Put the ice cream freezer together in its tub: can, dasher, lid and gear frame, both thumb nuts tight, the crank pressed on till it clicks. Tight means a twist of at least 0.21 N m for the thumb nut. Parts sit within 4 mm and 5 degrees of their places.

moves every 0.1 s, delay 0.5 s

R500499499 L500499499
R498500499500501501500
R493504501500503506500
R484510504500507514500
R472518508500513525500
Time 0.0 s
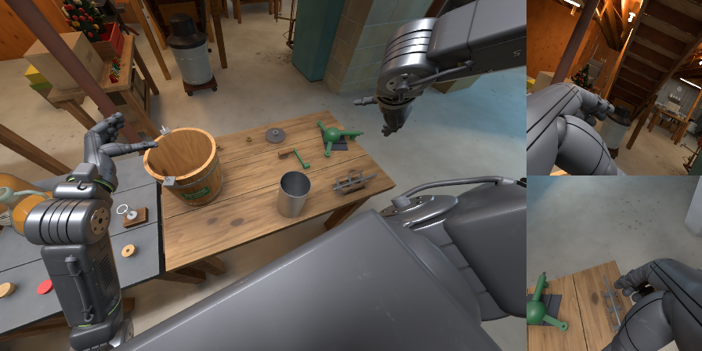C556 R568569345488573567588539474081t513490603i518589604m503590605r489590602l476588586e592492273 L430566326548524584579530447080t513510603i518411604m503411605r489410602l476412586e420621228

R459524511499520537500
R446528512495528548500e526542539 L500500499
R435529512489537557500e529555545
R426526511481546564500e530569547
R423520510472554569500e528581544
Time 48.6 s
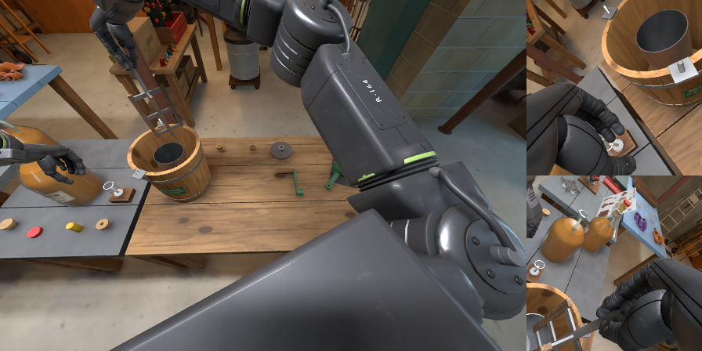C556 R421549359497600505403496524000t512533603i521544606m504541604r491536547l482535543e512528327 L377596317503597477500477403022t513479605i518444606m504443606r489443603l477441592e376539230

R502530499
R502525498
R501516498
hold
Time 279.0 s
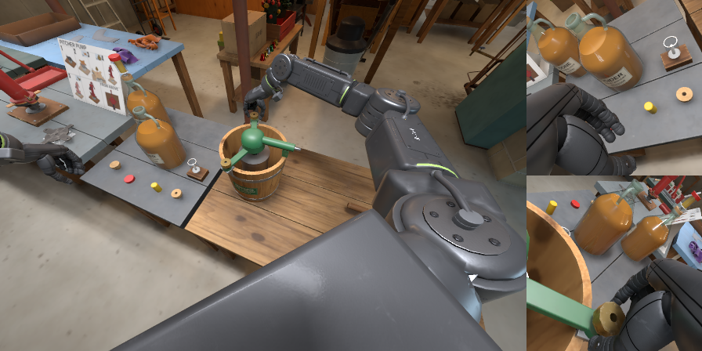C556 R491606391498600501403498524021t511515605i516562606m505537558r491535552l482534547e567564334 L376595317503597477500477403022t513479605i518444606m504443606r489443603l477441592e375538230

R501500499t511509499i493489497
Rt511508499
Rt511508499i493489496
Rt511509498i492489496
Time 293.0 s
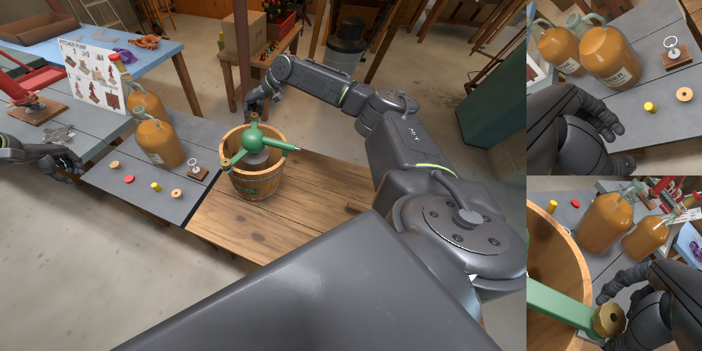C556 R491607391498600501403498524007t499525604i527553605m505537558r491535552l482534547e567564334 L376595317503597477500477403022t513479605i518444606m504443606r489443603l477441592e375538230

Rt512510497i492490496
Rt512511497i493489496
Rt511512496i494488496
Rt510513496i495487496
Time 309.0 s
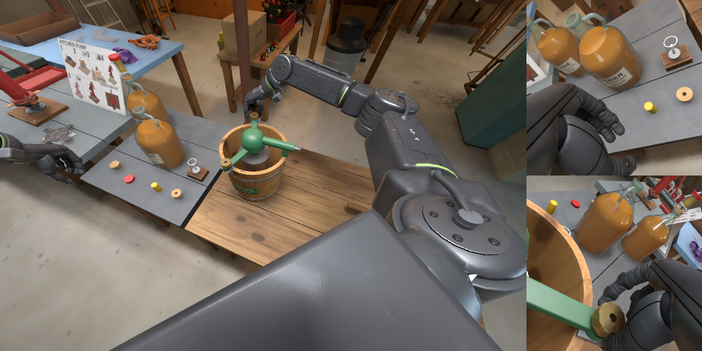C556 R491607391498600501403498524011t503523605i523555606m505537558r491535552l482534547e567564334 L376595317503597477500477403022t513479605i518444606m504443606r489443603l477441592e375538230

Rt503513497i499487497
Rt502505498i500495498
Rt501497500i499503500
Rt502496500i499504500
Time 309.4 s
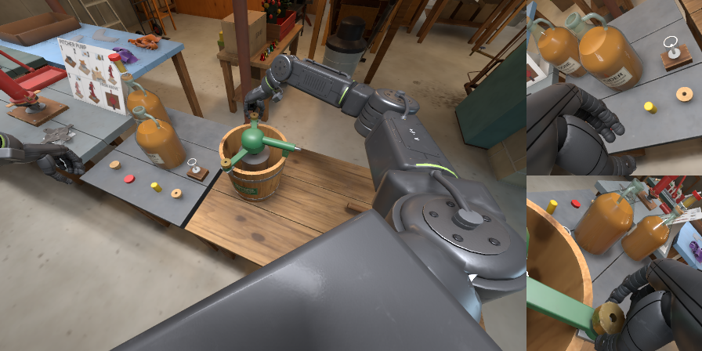C556 R491607391498600501403498524015t511520605i515558606m505537558r491535552l482534547e567564334 L376595317503597477500477403022t513479605i518444606m504443606r489443603l477441592e375538230

hold
Rt499498500i500502500
Ri501501500
hold
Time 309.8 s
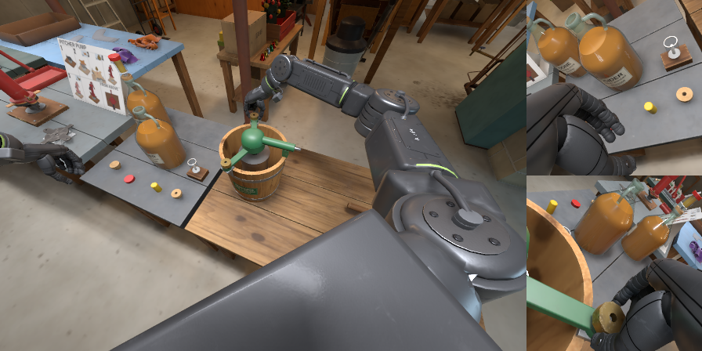C556 R491607391498600501403498524017t514518604i512559605m505537558r491535552l482534547e567564334 L376595317503597477500477403022t513479605i518444606m504443606r489443603l477441592e375538230

R500500499m500500501
Rt499500500m500499504r500499503l501499502
hold
Rt499503500i500496500m500500503r500499503l501499502
Rt500505500i500494500
Rt500505500i500494500l500500501
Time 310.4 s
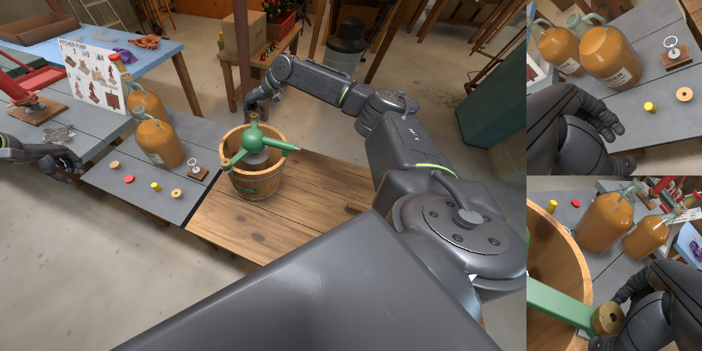C556 R491607391498600501403498524022t514515605i513562606m505537558r491535552l482534547e567564334 L376595317503597477500477403022t513479605i518444606m504443606r489443603l477441592e375538230

Rt500501500
Rt500505499i500494498r500500499
Rt500509498i501490497m500500498r500500498l500500498
Rt501513497i502487496m500500497r500500497l501500498
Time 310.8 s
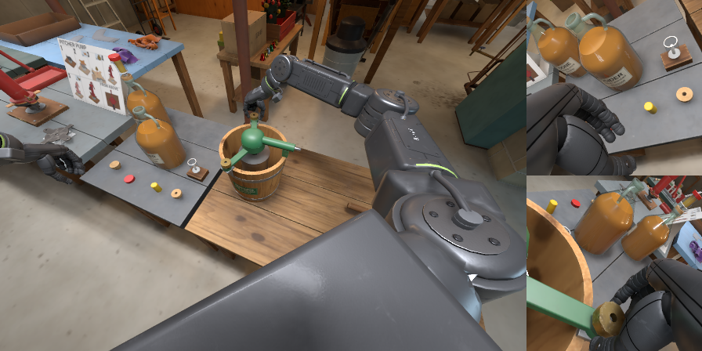C556 R491607391498600501403498524018t513517605i513560606m505537562r492534555l482533550e567564334 L376595317503597477500477403022t513479605i518444606m504443606r489443603l477441592e375538230

Ri502488497l501500498
Ri502488497m500500497r500500498l501500498
Rt500512497r500500498
Rm500500497r500500498l500500498
hold
Rm500500497r500500498l500500498
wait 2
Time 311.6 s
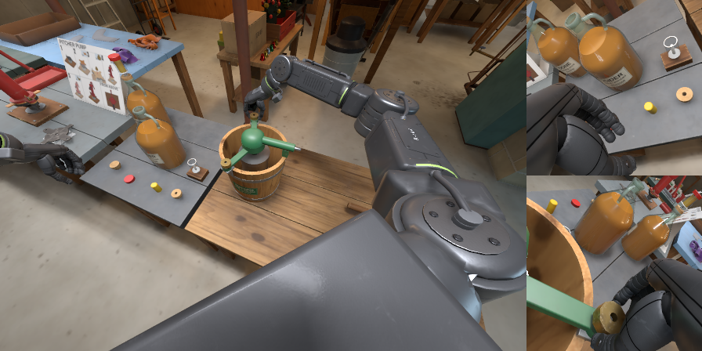C556 R491607391498600501403498524015t513519604i513558605m506537558r492534552l483533547e567564334 L376595317503597477500477403022t513479605i518444606m504443606r489443603l477441592e375538229

Rm500501498r500501498l500501499
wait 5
Rr500501499l500501499
R501498498
hold
hold
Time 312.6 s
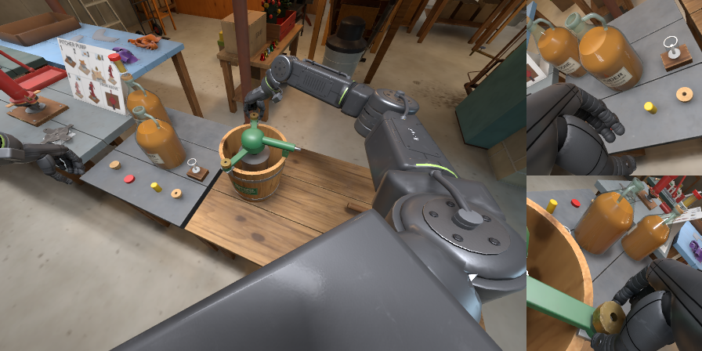C556 R491607391498600501403498524016t513519604i513558605m506538553r492535547l482535543e567564334 L376595317503597477500477403022t513479605i518444606m504443606r489443603l477441592e375538229

hold
Rt501506499i501494499m500500501r500500501l500500501
Rt500496500i500504500m500500502r500499502
Rt498495500i501504500l500499502
Rt493497500i506502500m500500502r500500502
R500499499t488501500i512498500m500500502
Rt486506500i514495500r500500502l501500501
Rt490507500i509493500m500500502
Rt499509500i502492499l500500501
Rt506512499i495488497l500500501
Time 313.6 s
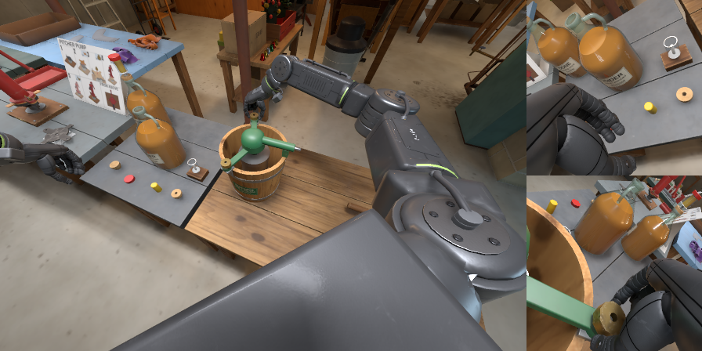C556 R491607391498600501403498524021t512516604i514561605m506538555r492534549l482534544e567564334 L376595317503597477500477403022t513479605i518444606m504443606r489443603l477441592e375538230

Rt510514498i493487496r500500501
Rt511509499i493489497
hold
Rt512508499i493489496m500500501
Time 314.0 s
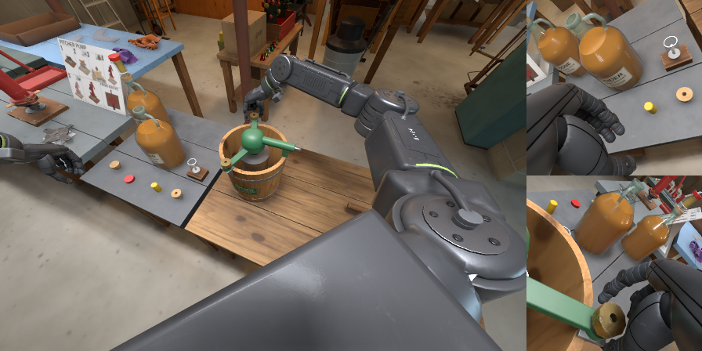C556 R491607391498600501403498524013t497521604i528556606m506538557r492534551l482534546e567564334 L376595317503597477500477403022t513479605i518444606m504443606r489443603l477441592e375538230

Rt512509498i493489496
Rt513510498i493489496l500500501
Rt513511497i493489496
Rt513512497i493488496
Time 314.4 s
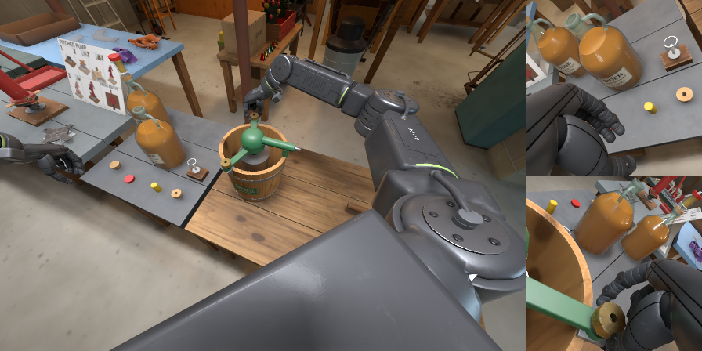C556 R491607391498600501403498524009t500524604i526554606m505538557r492534552l482534547e567564334 L376595317503597477500477403022t513479605i518444606m504443606r489443603l477441592e375538230

Rt512513496
Rt511514496
Rt507499500i498501500
Rt506496500i498504500
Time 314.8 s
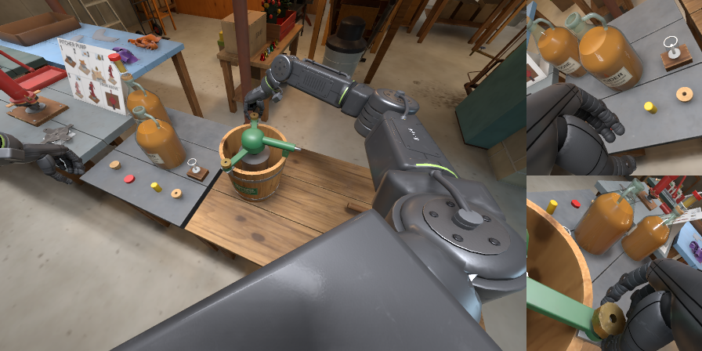C556 R491607391498600501403498524014t505521604i520557606m505538558r492535552l482534547e567564334 L376595317503597477500477403022t513479605i518444606m504443606r489443603l477441592e375538229

Rt505495500i499505500
Rt497497500i503503500
Rt489500500i510500500
Rt484505500i514495500
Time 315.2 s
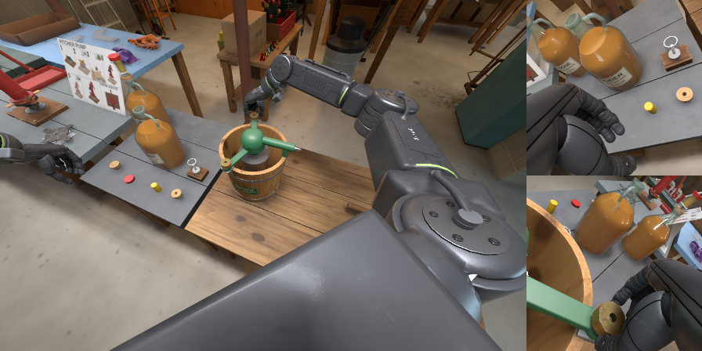C556 R491607391498600501403498523016t510519604i513558606m506538558r492534552l482534547e567564334 L376595317503597477500477403022t513479605i518444606m504443606r489443603l477441592e375538229

Rt486507500i513493500
Rt494509500i506492499
Rt503511500i498489498
Rt509514499i493487497
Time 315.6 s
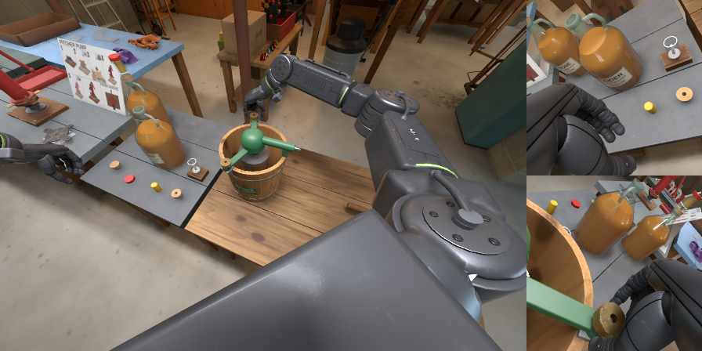C556 R491607391498600501403498524023t510515604i516562606m506538558r492534552l482534547e567564334 L376595317503597477500477403022t513479605i518444606m504443606r489443603l477441592e375538230

Rt512509499i493489497
hold
Rt512508499i494490496
Rt512509498i493490496
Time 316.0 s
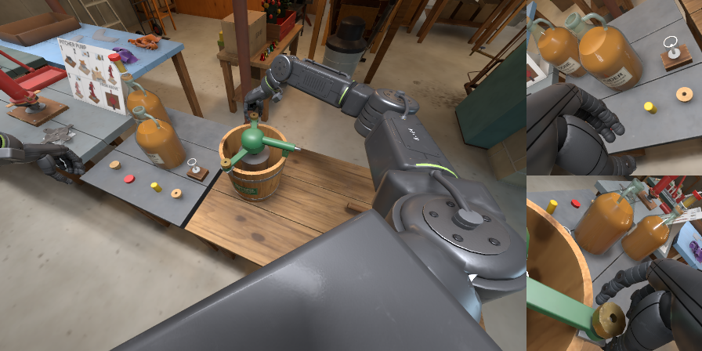C556 R491607391498600501403498524009t498524605i528553605m506538558r492534552l482534547e567564334 L376595317503597477500477403022t513479605i518444606m504443606r489443603l477441592e375538230

Rt513510498i493490496
Rt513510497i492490496
Rt514511497i493489496
Ri494488496
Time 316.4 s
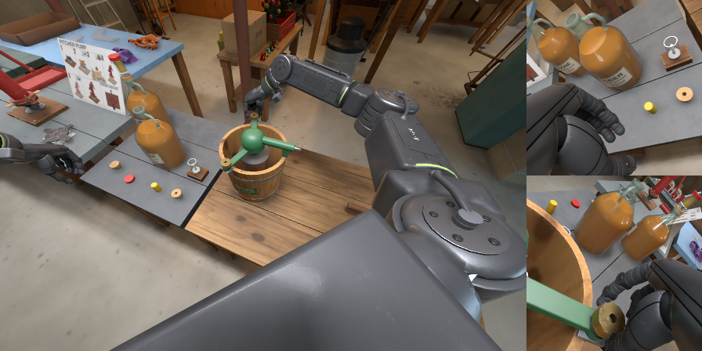C556 R491607391498600500403498524009t500524604i526553606m506538558r492534552l482534547e567564334 L376595317503597477500477403022t513479605i518444606m504443606r489443603l477441592e375538230

Rt512513497
Rt508513497i498488497
Rt508507498i499494498
Rt508498500i498502500
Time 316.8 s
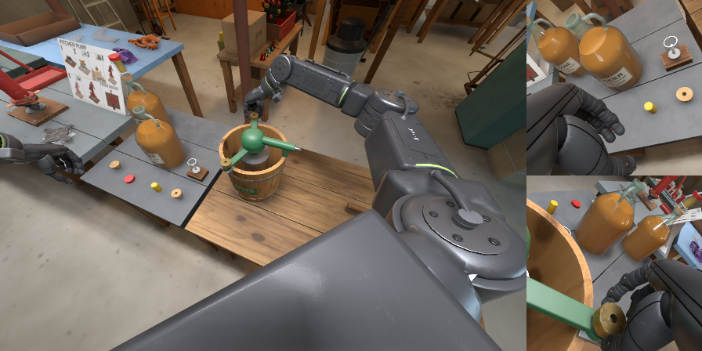C556 R491607391498600501403498523014t505521604i518556605m506538558r492534552l482534547e567564334 L376595317503597477500477403022t513479605i518444606m504443606r489443603l477441592e375538230

Rt508495500i498505500
Rt505496500i498504500
Rt501498500
Rt499499500i500501500
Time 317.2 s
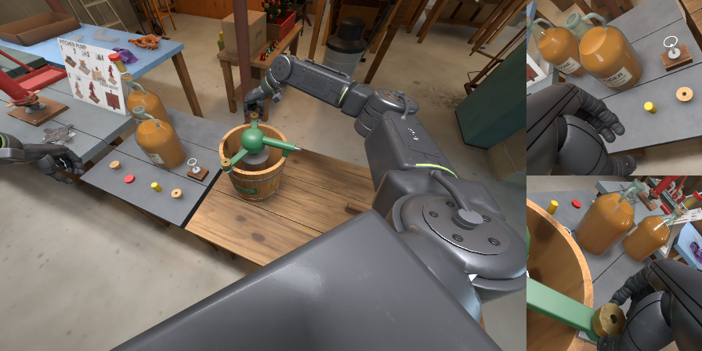C556 R491607391498600501403498523015t507520604i514557606m506538558r492534552l482534547e567564334 L376595317503597477500477403022t513479605i518444606m504443606r489443603l477441592e375538230

Ri501500500
Rt500501500i500501500
Rt499500500i500501500m500499503r500500502l500500501
Rm500499504r500499503l500499503
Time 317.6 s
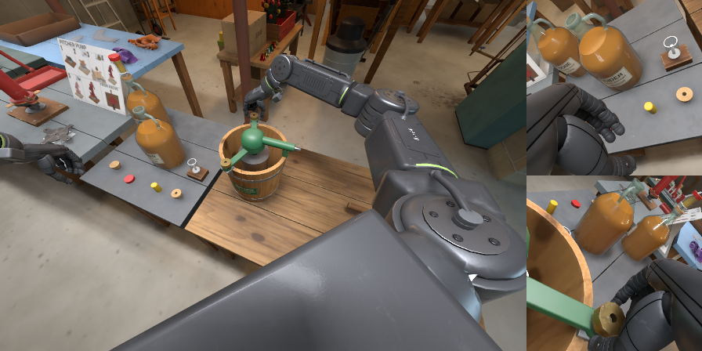C556 R491607391498600501403498524023t514515604i513562606m506538558r492534552l482534547e567564334 L376595317503597477500477403022t513479605i518444606m504443606r489443603l477441592e375538230

hold
R501494499500500499500t499496501i500504500
R501486498
R501481498499500499500e498488502
R501479498499500499500t500499500
R501484498i500501500
R501490498500500499500
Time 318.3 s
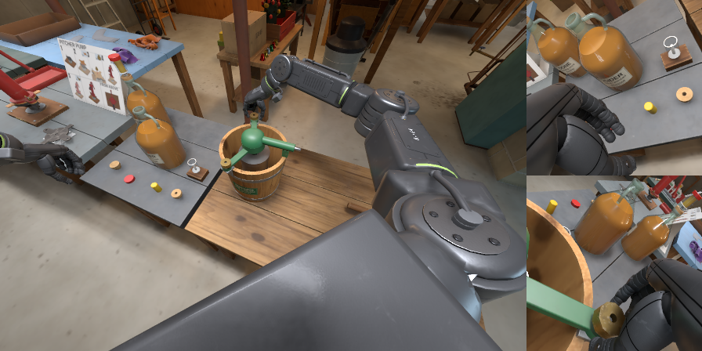C556 R491607391498600501403498524023t513515604i512563606m506537562r492534555l482533550e567564334 L376595317503597477500477403022t513479605i518444606m504443606r489443603l477441592e375538230

hold
hold
hold
hold
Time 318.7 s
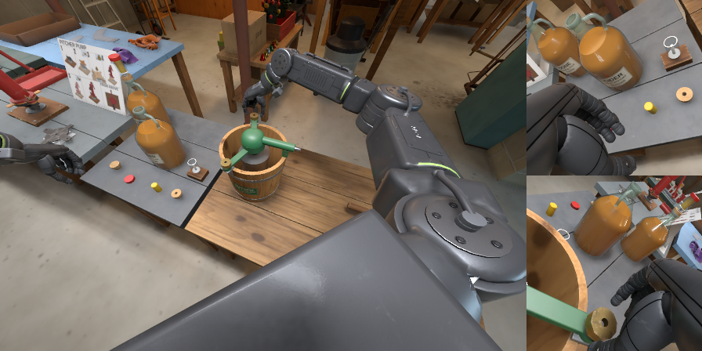C556 R491602390499600500403499524028t513511605i512567606m506537562r492534555l482533550e567560335 L376596317503597477500477403022t513479605i518444606m504443606r489443603l477441592e375538230

Rt500499500i501502500m500500501
Rt500493500i502508501m499501513
Rt500486500i504515500m498511530
Rt500482499i505515500m499538539
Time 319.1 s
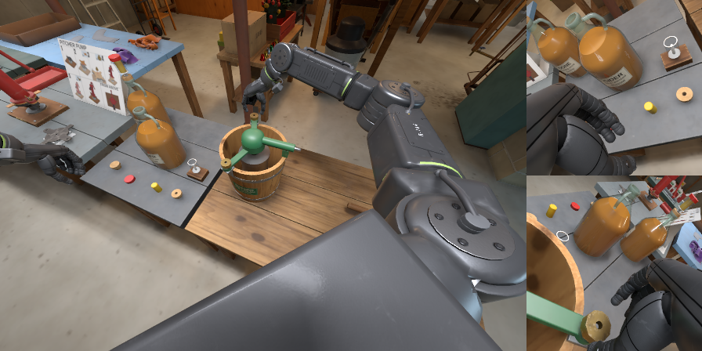C556 R491600390500600500403500524029t513511605i512568605m506537562r492534555l482533550e567560335 L376596317503597477500477403022t513479605i518444606m504443606r489443603l477441592e375539230

Rt500485498i506513498m501550528
Rm502535511
Rm501520500
hold
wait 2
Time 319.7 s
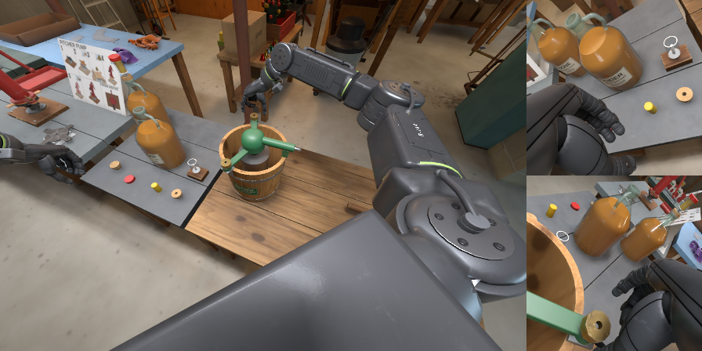C556 R491600390500600500403500524064t512495605i517584606m504559601r492534555l482533550e567560335 L376596317503597477500477403022t513479605i518444606m504443606r489443603l477441592e375539230

R501501499t500507501i500498500m500496500
R501502499t500513501i500492501m500490500
R501504499t500515501i500487501m500487501
R500504499t500513500i500487500m500487500
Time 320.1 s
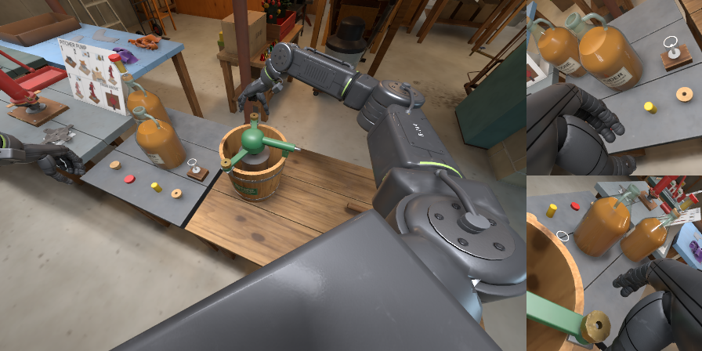C556 R491600390500600500403500524081t512490603i520589604m505589605r492534555l482533550e567560335 L376596317503597477500477403022t513479605i518444606m504443606r489443603l477441592e375539230

R500505499t500512500i500488500m500488500
R500505499t500507500i500490500m500489500
R501505499t500504500i500495500m500495500
R501505499t500504500i500499500m500499500
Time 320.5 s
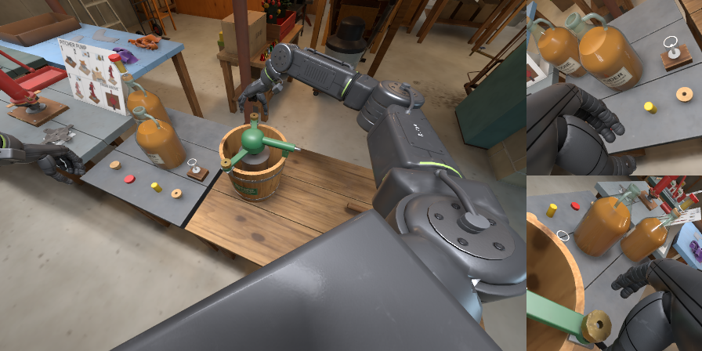C556 R491601390500600500403500524066t513501604i520580605m505580605r492534555l482533550e567560335 L376596317503597477500477403022t513479605i518444606m504443606r489443603l477441592e375539230

R501506499t501513498i499496499m500497499r500500499l501500498
R501507499t500502500i500498500m500498500r499500500l501500500
R500508499t500497500
R500507499t500493501r500500501l500500501
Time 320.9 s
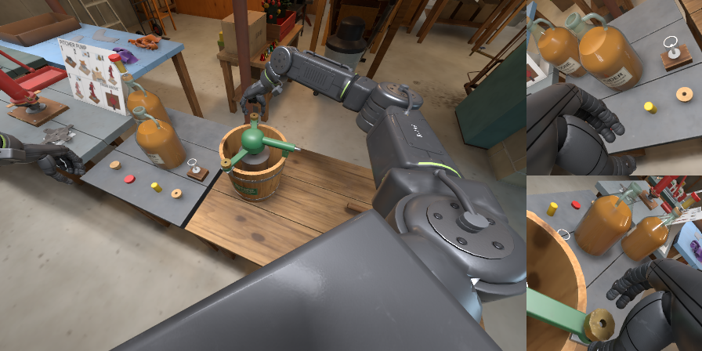C556 R491603390500600500403500524042t513512604i520567605m505567605r492534555l482533550e567561334 L376596317503597477500477403022t513479605i518444606m504443606r489443603l477441592e375539230

R500505499t500496500
hold
R501501499
Rt500503500i500497500m500497500
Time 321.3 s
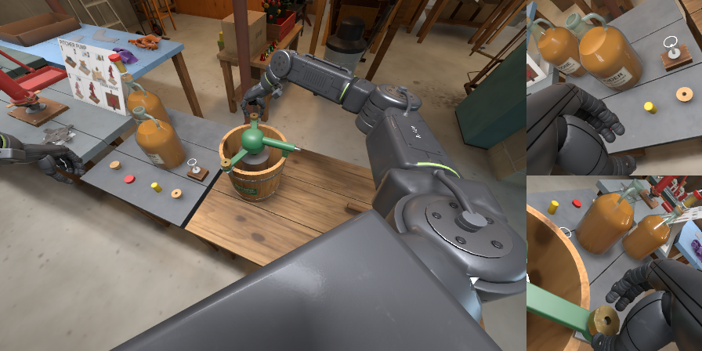C556 R491605390500600500403500524036t513517604i520565605m505565605r491533555l482533550e567562334 L376596317503597477500477403022t513479605i518444606m504443606r489443603l477441592e375539230

Rt500505500i500495500m500495500
Ri500495500m500495500
Rt500504500i500495500m500495500
Rt500504500i500495500m500495500
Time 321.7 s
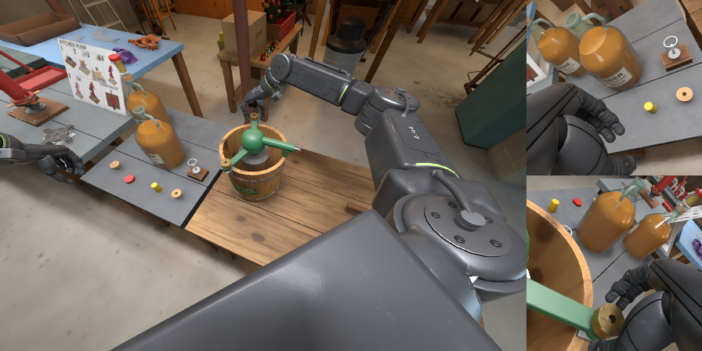C556 R491606390500600500403500524040t513513604i520565605m505565605r492533556l482533550e567563334 L376596317503597477500477403022t513479605i518444606m504443606r489443603l477441592e375539230

Rt500504500i500495500m500495500
Rt500501500i500499500m500499500
Rt501515496i499492498m500493497r500500499l500500499
Rt503530489i498485495m500486494r500500497l500500498
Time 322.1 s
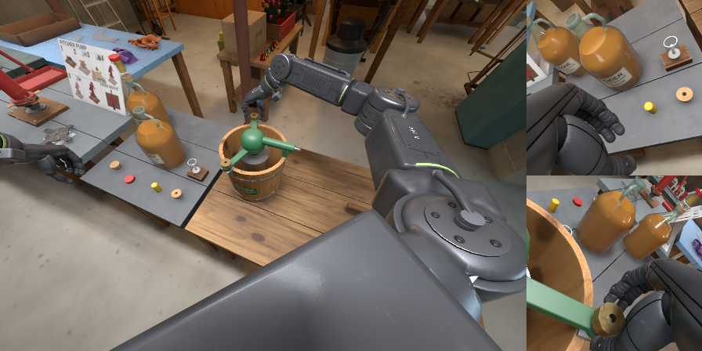C556 R491607390500600500403500524030t513517604i520560605m505559605r492533556l482533550e567563334 L376596317503597477500477403022t513479605i518444606m504443606r489443603l477441592e375539230

Rt505538482i497480492m500481491
Rr500500497l501500498
Rt505537482i497479492m499480491l501501498
Rr500500498
Rr500500498l500500498
hold
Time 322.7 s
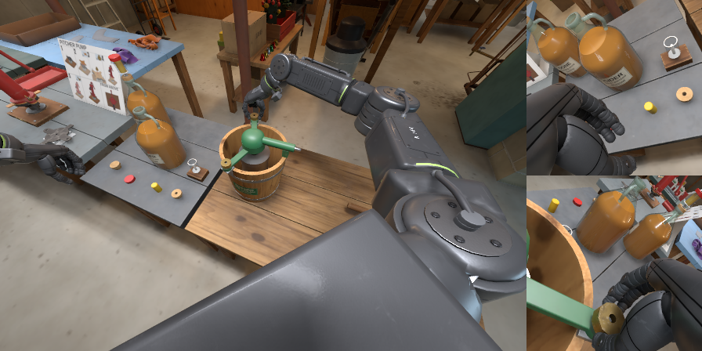C556 R491607390500600500403500524024t512521604i521557605m505557605r492533554l482533549e567563334 L376596317503597477500477403022t513479605i518444606m504443606r489443603l477441592e375538230

Rt506537481r500500498l500500498
hold
hold
R500499497500505500500m496479490r500501499l500501498
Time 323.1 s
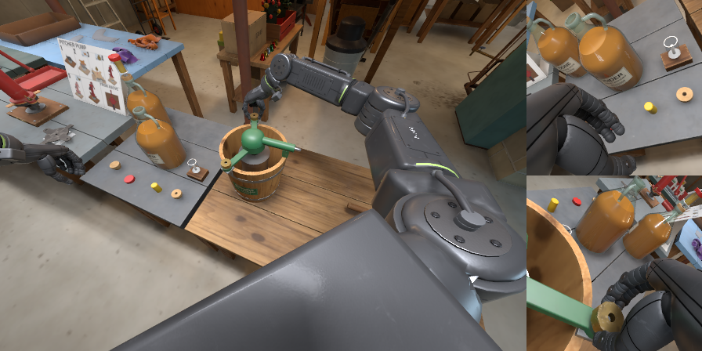C556 R491607391500600500403500524023t512521604i522557605m508557605r492533550l482533546e567563334 L376596317503597477500477403022t513479605i518444606m504443606r489443603l477441592e375538229

R500499497500510500500
R500499497500514500500
R500499497500515500500t507538481r499501499
R500499497500515500500
R500499497500516500500
R500499498500516500500t511538481m494478489r500501499l500501500
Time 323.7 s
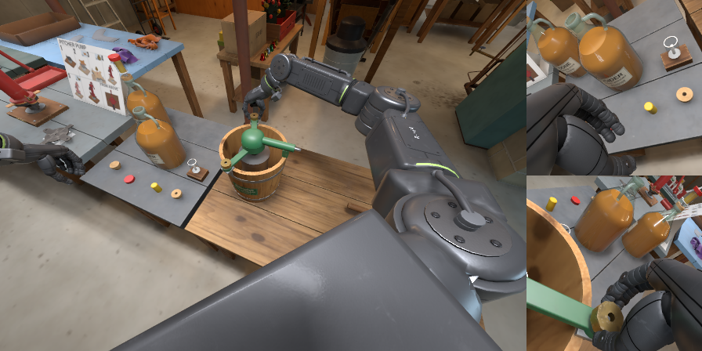C556 R491607391500600500404500528023t512521604i522556605m510557605r492534548l482534543e567562334 L376596316503597477500477403022t513479605i518444606m504443606r489443603l477441592e375538229

R501498498500516500500
R501498498500516500500t514538481m493477489
R501498498500516501500
R500499499500514501500t516538480m493476488
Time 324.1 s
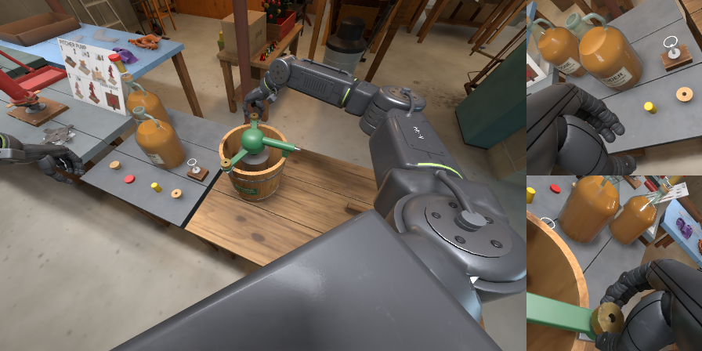C556 R491607390500600500410500543022t509521604i523555605m510557605r491535548l482535543e570562333 L376596317503597477500477403022t513479605i518444606m504443606r489443603l477441592e375538229

R500499498500511500500
R500498499500508500500t518539480
R500499499500500500500
hold
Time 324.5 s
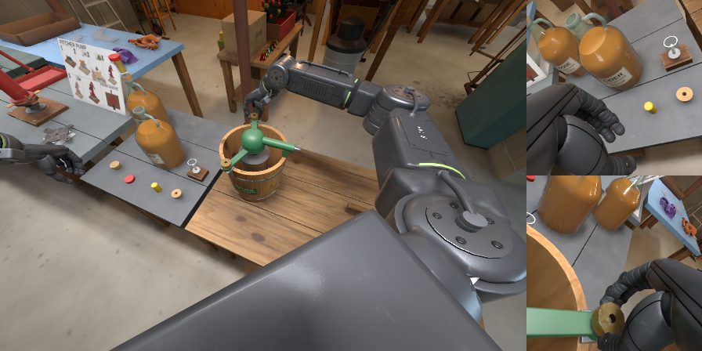C556 R491607390500600500419500558022t508522604i523555605m511558605r492536547l482535543e571561333 L376596317503597477500477403022t513479605i518444606m504443606r489443603l477441592e375538229

hold
Rt506538480i495482493m496477488
hold
Rt504533485i496485495m497480491
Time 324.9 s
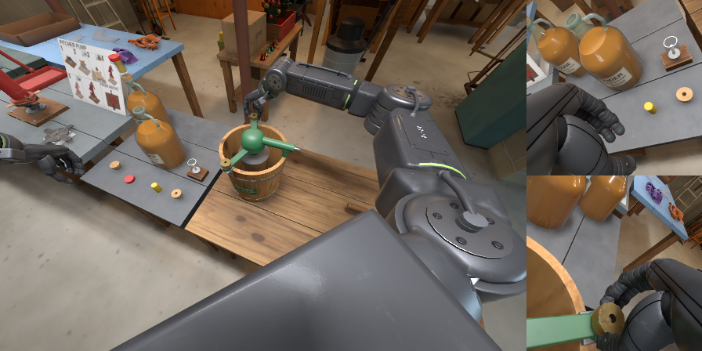C556 R491607390500600500424500565022t517521604i522554605m508557605r492536547l482535543e571561333 L376596317503597477500477403022t513479605i518444606m504443606r489443603l477441592e375539230

Rt496508498i500495499m500493498
Rt493474510i503509502m503509503
Rt493474510i503509502m503510503
Rt493476508i502508502m502508502
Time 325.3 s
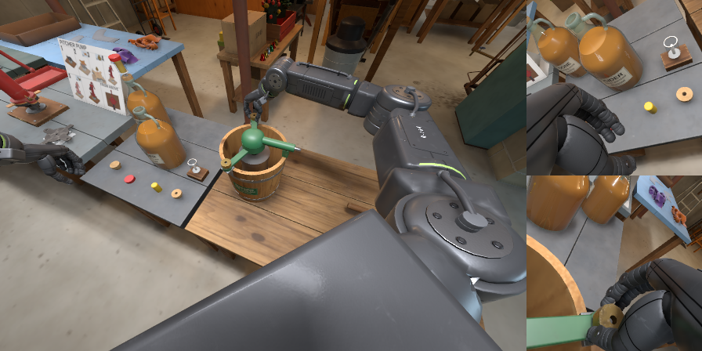C556 R491607390500600500422500563013t526529602i520552604m505555605r492536547l482535543e571561333 L376596317503597477500477403022t513479605i518444606m504443606r489443603l477441592e375539230

Rt494479505i501505500m501505500
Rt495484502i501506500m501505500
Rt492485501i500509500m499508500r500498502l500500502
Rt490489500i499507500m498505500r500498505l500498504
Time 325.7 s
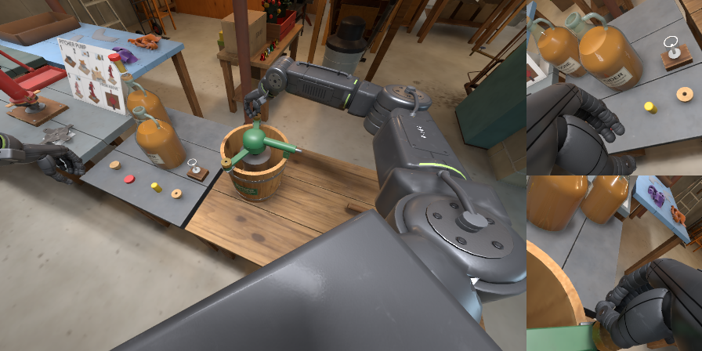C556 R491606390499600500423500563003t525538599i521553604m507555605r492536547l482535543e571561333 L377596317503597477500477403022t513479605i518444606m504443606r489443603l477441592e375538230

Rt492495500i498504500r500499504l501498505
Rt497502500l500499503
Rt500504500r500500502
Rl500500501
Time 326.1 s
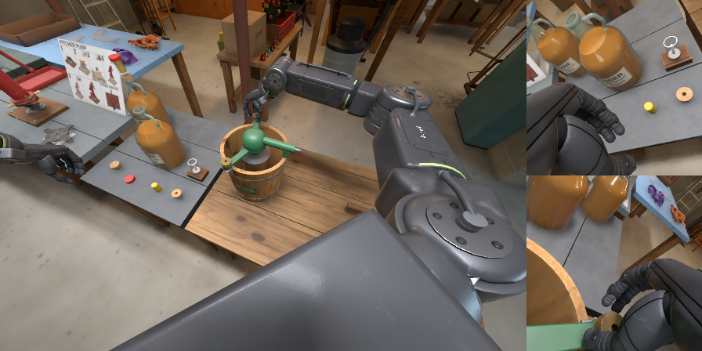C556 R491607391500600500423500563035t519514604i522561605m508563605r492535547l482535543e571561333 L376596317503597477500477403022t513479605i518444606m504443606r489443603l477441592e375539230

Rr500500502l500500501
Rt500501500r500500502l500500501
hold
Rr500500502l501500501
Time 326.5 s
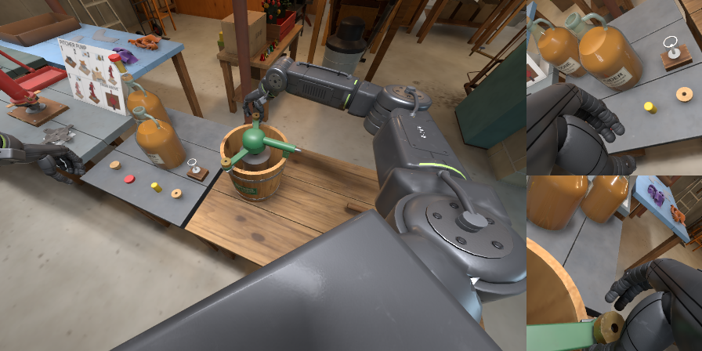C556 R491607391500600500423500563041t512511604i520565605m506565605r492534552l482534548e571561333 L376596317503597477500477403022t513479605i518444606m504443606r489443603l477441592e375539230

Rl501499501
hold
R501500499
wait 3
R503500499
R505499499
R507499499
R507499499
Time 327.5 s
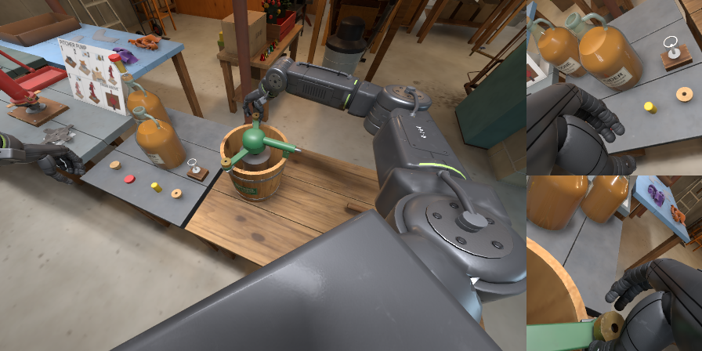C556 R491607391500600500423500563040t513512604i520565605m506565605r492534556l482533550e571561333 L376596317503597477500477403022t513479605i518444606m504443606r489443603l477441592e375539230

R505499499
hold
hold
Rt500503500i500498500m499497500
Rt500505500i500496500m499495500
